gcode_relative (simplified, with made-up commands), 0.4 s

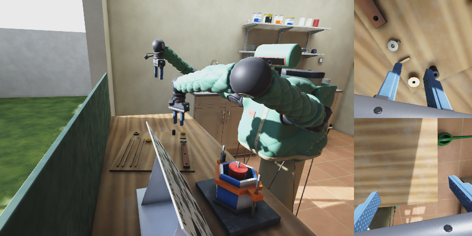R 568 -558 1174, 0 0 -100, 0 -100 0, 110. L 581 -149 971, 0 1 -100, 45 -89 -1, 36. Camera 991 786 1344, -37 -87 -32, -92 38 3

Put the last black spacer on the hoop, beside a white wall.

T1 G91 G1 X0.0 Y-0.5 Z-0.3
T2 G91 G1 X-1.3 Y-59.9 Z-13.8
